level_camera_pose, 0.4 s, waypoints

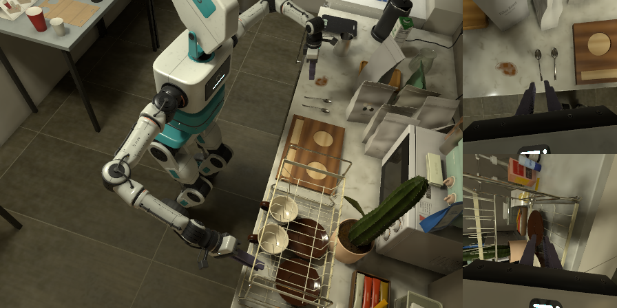R 161 1149 344, 84 48 -25, -45 88 17, 20. L 452 1090 1231, 20 98 -5, -25 0 -97, 24. Base. Camera 1238, 5 82 57, 100 -6 0
R540787336584548475455588517020 L613773558520598495475500403024 B500500500

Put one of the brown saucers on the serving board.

R548792336584548474455588517020 L613773558520598495476500403023 B500500499
